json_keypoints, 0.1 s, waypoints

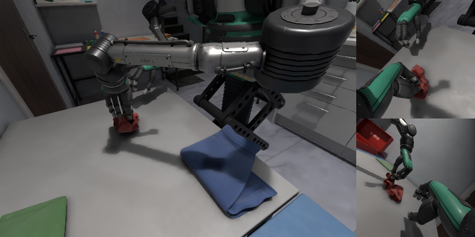R 422 -88 226, 54 22 -82, 76 31 58, 41, tips 14 19 124, 21 74 125, 4 74 125, -13 75 122, -27 77 110. L 500 60 214, 2 10 -99, 11 99 10, 0, tips 13 -38 125, 22 -52 126, 5 -52 126, -12 -47 122, -28 -49 109. Base. Camera 540 515 487, -34 -75 -57, -89 45 -5
{"right": {"points": [357.9, -114.8, 323.4, 399.3, -97.7, 208.0, 445.1, -79.2, 243.1], "thumb": [14.5, 18.7, 124.5], "index": [20.8, 74.2, 125.3], "middle": [4.0, 74.3, 125.4], "ring": [-12.7, 75.0, 121.8], "little": [-27.2, 76.6, 109.6]}, "left": {"points": [497.7, 47.6, 333.4, 501.0, 69.5, 215.0, 498.8, 49.7, 213.0], "thumb": [13.5, -38.1, 124.8], "index": [21.6, -51.5, 126.0], "middle": [4.6, -51.7, 125.7], "ring": [-12.4, -47.0, 121.7], "little": [-27.7, -49.3, 109.3]}, "base": [0.0, 0.0, 0.000]}

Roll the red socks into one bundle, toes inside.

{"right": {"points": [358.5, -113.9, 323.2, 399.8, -96.9, 207.8, 445.7, -78.2, 242.9], "thumb": [14.7, 19.0, 124.4], "index": [20.8, 74.2, 125.2], "middle": [4.0, 74.9, 125.4], "ring": [-12.9, 75.1, 121.8], "little": [-27.1, 76.7, 109.6]}, "left": {"points": [497.7, 37.2, 338.7, 500.3, 62.1, 220.9, 498.6, 42.3, 218.4], "thumb": [19.0, -72.1, 108.1], "index": [18.9, -31.4, 116.9], "middle": [5.0, -42.5, 121.2], "ring": [-12.3, -47.1, 121.6], "little": [-27.5, -50.0, 109.3]}, "base": [0.3, -0.3, 0.001]}
